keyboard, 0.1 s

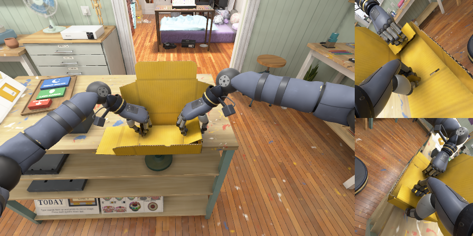R 58 442 426, 7 100 4, -100 7 0, 46, tips 15 14 124, 21 78 125, 4 73 122, -13 79 122, -27 81 110. L -143 487 465, 1 99 12, -100 2 -4, 0, tips 16 -42 122, 21 -53 125, 4 -52 123, -12 -50 121, -25 -49 108. Base. Head -1 42. Camera 505, 0 66 75, 100 0 0

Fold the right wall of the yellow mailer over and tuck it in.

R> r5 i1 j2 index 0 -1 0 middle 1 1 0 L> w1
